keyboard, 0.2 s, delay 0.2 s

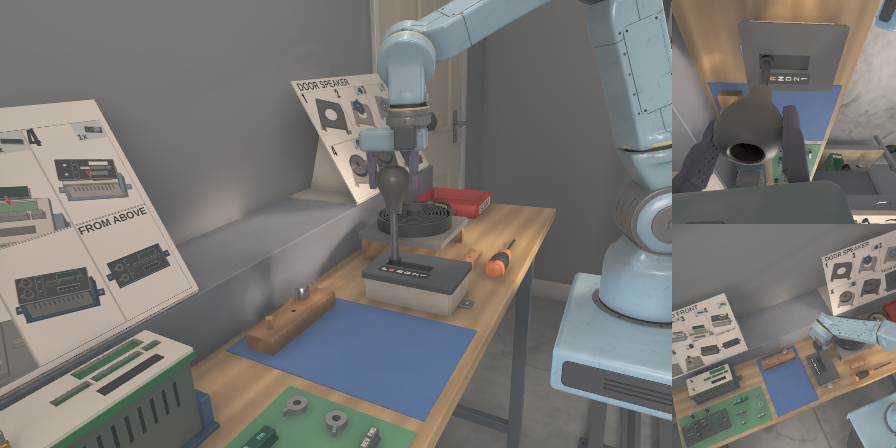R 109 180 739, 0 100 0, 95 0 -31, 55. Base. Camera 379, -2 31 95, 100 7 0

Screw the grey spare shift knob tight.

> a8 s6 e21 x8
